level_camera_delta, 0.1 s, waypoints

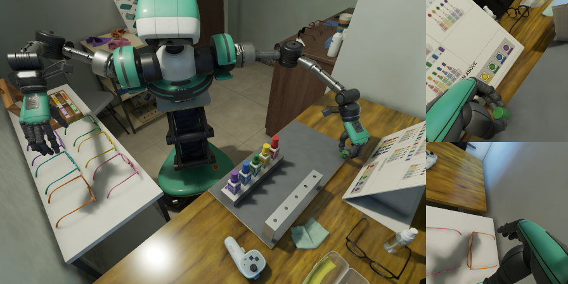R -494 429 481, 0 100 0, 21 0 -98, 96, tips 15 -12 123, 21 106 124, 4 106 125, -13 107 122, -28 104 102. L 495 664 581, 0 100 1, -34 -1 94, 18, tips 15 -28 125, 24 -61 125, 7 -62 126, -10 -41 66, -21 -39 59. Base. Camera 706, -4 70 71, 100 5 0

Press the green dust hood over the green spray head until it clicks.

R500500500t500500500 L458416490501501500483t501484495i498507498m499506497r500500495l501500496 B500500500
